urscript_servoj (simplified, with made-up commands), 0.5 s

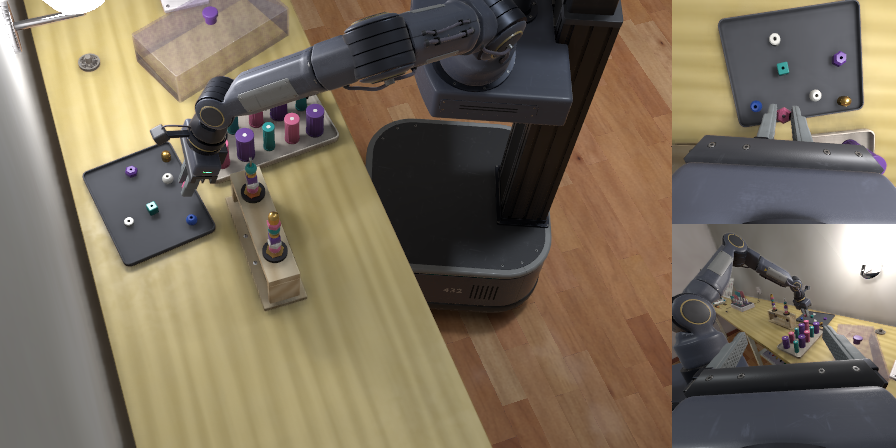R joints 17 2 -11 151 73 72 24, 268 -78 301, 33 94 -10, 94 -33 -6, 110. L joints 41 48 26 81 120 -37 32, 580 437 60, 33 11 -94, 31 -95 0, 20. Torso joints 521. Base. Camera 289 1452 1537, 1 -54 -84, -100 -6 3
right: servoj([0.2970, 0.0333, -0.1948, 2.6432, 1.2676, 1.2506, 0.4223])
right: rq_move(0)
left: servoj([0.7076, 0.8354, 0.4503, 1.4212, 2.0868, -0.6492, 0.5621])
left: rq_move(209)
set_torso([0.521])
set_base([0.000, 0.000, 0.0000])

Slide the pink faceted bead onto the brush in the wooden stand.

left: servoj([0.6903, 0.5528, 0.4618, 1.5524, 2.2060, -0.7972, 0.7818])
left: rq_move(217)
